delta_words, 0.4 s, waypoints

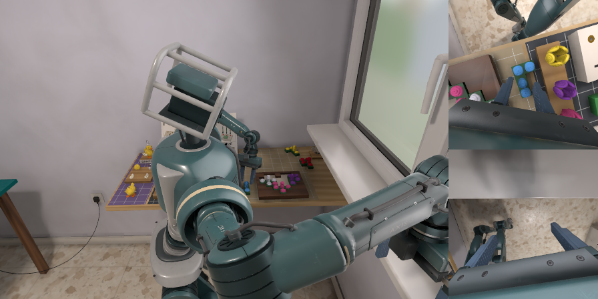R 293 445 304, 0 100 0, 19 0 -98, 110. L 61 743 1044, -16 96 -25, -86 -1 52, 41. Base. Camera 799, -3 48 88, 100 6 0

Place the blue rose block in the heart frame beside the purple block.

R down 1 L down 14 tipaway 0 close 11 B500500500
